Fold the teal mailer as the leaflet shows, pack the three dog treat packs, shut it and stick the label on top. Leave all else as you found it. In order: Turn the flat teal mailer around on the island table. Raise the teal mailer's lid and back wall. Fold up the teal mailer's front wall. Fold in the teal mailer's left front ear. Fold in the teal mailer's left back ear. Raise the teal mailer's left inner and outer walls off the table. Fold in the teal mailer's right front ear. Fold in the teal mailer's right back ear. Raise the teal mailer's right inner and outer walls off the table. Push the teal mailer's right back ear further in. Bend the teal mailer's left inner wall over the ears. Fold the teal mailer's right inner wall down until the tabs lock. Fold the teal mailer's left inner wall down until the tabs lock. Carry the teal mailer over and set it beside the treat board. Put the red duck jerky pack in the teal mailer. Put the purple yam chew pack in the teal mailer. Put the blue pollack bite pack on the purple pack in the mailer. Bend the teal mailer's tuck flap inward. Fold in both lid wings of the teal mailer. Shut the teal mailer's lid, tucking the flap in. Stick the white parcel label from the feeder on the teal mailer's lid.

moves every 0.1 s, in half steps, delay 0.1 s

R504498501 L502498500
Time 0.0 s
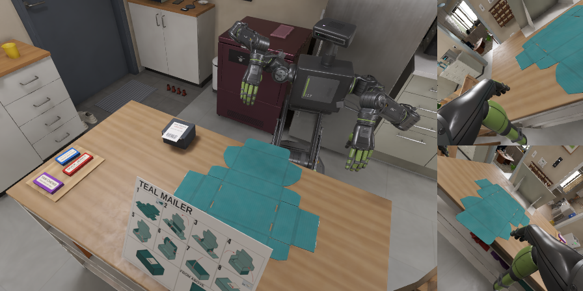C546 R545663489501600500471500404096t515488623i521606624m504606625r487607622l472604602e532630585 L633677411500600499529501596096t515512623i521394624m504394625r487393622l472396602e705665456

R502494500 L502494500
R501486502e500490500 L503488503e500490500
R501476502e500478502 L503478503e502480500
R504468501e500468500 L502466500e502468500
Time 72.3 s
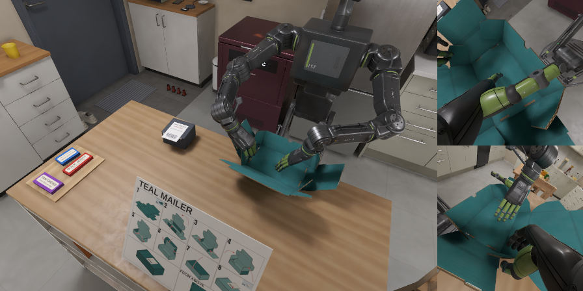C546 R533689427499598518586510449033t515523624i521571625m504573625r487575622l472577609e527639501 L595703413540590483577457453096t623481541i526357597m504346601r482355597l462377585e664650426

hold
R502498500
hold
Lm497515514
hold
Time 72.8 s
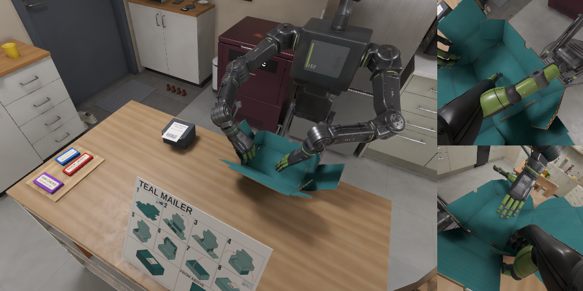C546 R533694428499598518586510449040t515519625i521574625m504574625r487575622l472577609e527641501 L594703413540590483577457454096t623481541i526357597m504346601r482355597l462377585e664650426

R500498502
hold
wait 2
R504498499t500507500i500495500m500495500r500495500l500496500
R507498497
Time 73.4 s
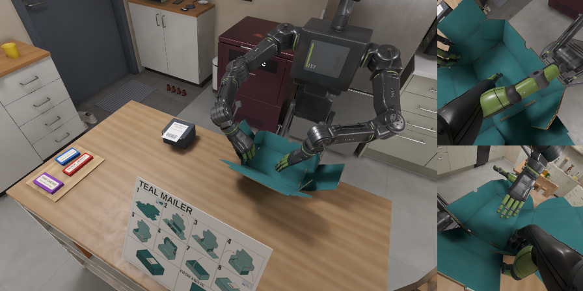C546 R532694428499598518585510449040t515519625i521574625m504574625r487575622l472577609e527641502 L594703413540590483577457454096t623481541i526357597m505346601r482355597l462377585e664650426

R509498496502500500500t500507500i500495500m500495500r500495500l500496500
R509498496t500506500i500495500m500495500r500495500l500495500
R509498498t500505500i500495500m500495500r500495500l500495500 Lm496515514
R509498498t500505500i500495500m500495500r500495500l500495500
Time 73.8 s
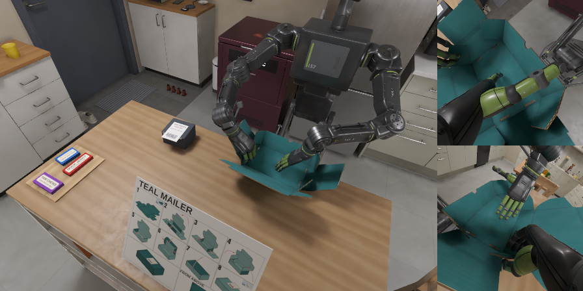C546 R534694427499598519585510449024t515528625i521567625m504567625r487568622l472571609e528641500 L595703413540590483577457454096t623481541i526357597m505346601r482355597l462377585e664650426

R509498498t500505500i500495500m500495500r500495500l500495500
R509498498t500506500i500495500m500495500r500495500l500494500
R509498498t500506500i500495500m500495500r500495500l501494500
R509498496500500498500t500506500i500495500m500495500r500495500l501494500
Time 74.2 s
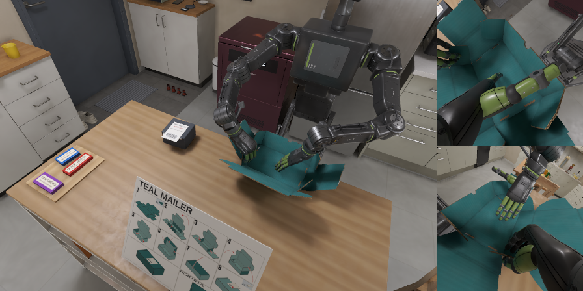C546 R535694427499598519585510449012t515534625i521561625m504561625r487561622l472564609e528641500 L595703413540590483577457454096t623481541i526357597m504346601r482355597l462377585e664650426

R509498496t500506499i500495500m500495500r500495500l500494500 Lm495515514
R509496496t500507499i500495500m500494500r500495500l500494500
R509496498i500494500m500494500r500494500l500494500
R507498497t500502500m500499500r500493500l500494500
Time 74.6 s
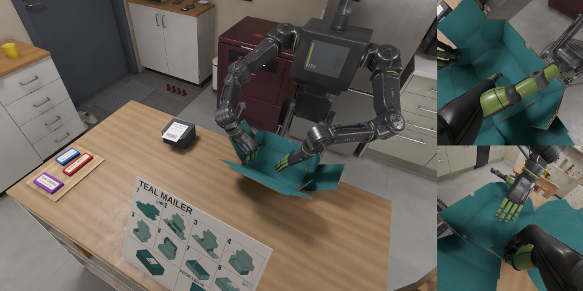C546 R537694426500598519586510449002t515539625i521556626m504556626r487556622l472558610e529641499 L595703413540590483577457454096t623481541i526357597m504346601r482355597l462377585e664650426

R506500501500500502500t501511496i500495498m501498498r501498499
R507500506495500503500t502522491i499492496m501496497r501496498
R506500508493500504500t503528487i499489494m501494496r501495498 Lm496515514
R506500510492500506500t503525488i499487494r500497498
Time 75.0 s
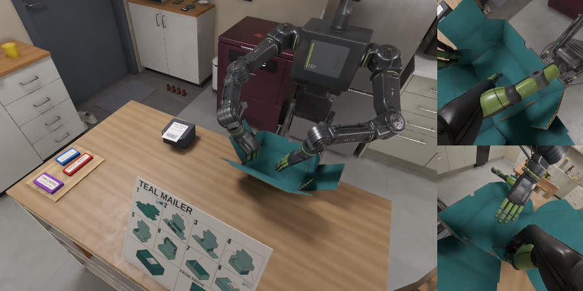C546 R539694426498599517586510449000t515541624i521554626m504554625r487554622l472552610e528641501 L595703413540590483577457454096t623481541i526357597m504346601r482355597l462377585e664650426

R509502514486502509500t503525489i499486494m500493497r501496498l500499500
R514504520478502513500
R517506524476500517500r501497499
R517508523476500515500
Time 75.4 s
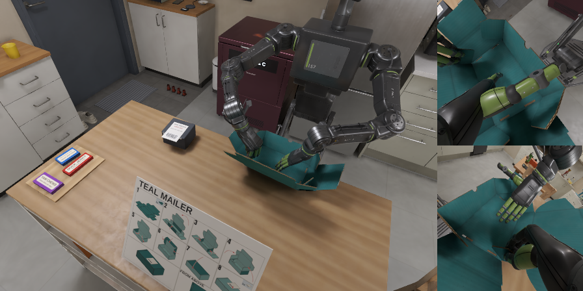C546 R540695429490599504584511447000t515542624i522554625m504554625r488553622l472551610e521644510 L595703413540590483577457454096t623481541i526357597m504346601r482355597l462377585e664650426

R513506513486500509500 Lm497515514
R505502505
hold
hold
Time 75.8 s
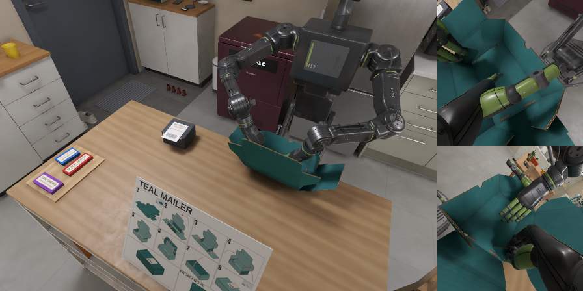C546 R542695431484599495584511447000t516542624i522555626m504554625r488553621l472551610e517646518 L595703413540590483577457454096t623481541i526357597m504346601r482355597l462377585e664650426

L494488507
L484458517493496484500
L499434522493484494500m498510509
L525422526495472505500m502494495
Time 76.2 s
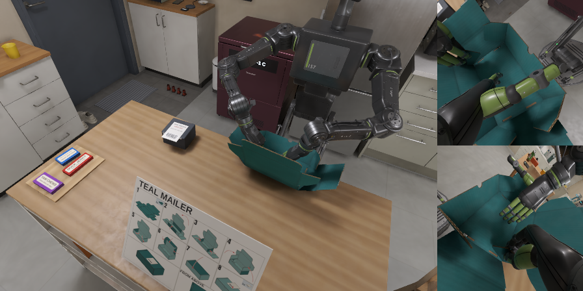C546 R542695431484599495584511447000t516542624i522555626m504554625r488553621l472551610e517646518 L593699414544588483576453455096t623481541i526357597m502358613r482355597l462377585e661648426

L541420526497466512500m503488490
L544426524498468516500m503489489
L547444517500470518500
L550464505499472520500m500497496
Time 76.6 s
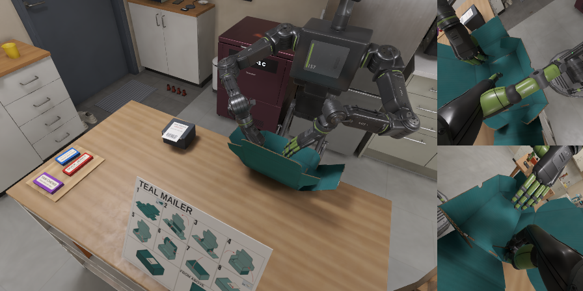C546 R542695431484599495584511447000t516542624i522555626m504554625r488553622l472551610e517646518 L600681420537592491590462477096t623481541i526357597m504349605r482355597l462377585e673645423

L552482496501474523500m500494493
Ri498485493 L556496490502476527500m500494493
L558502487501476529500
L559502485500476527500m500500499
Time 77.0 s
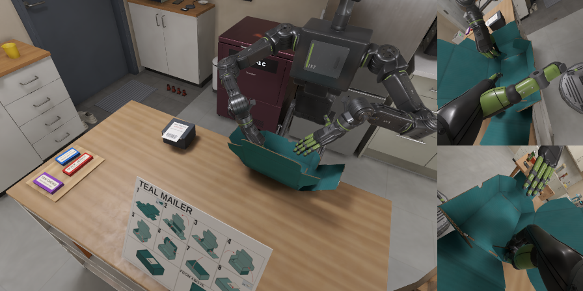C546 R542695431484599495584511447000t516542624i522555625m504554625r488553621l472551610e517646518 L611679419520598497598480495096t623481541i526357597m504345600r482355597l462377585e694648425

L559502485500476527500
L557504484500478527500m500502502
L556508480500476527500
L555512474498476526500
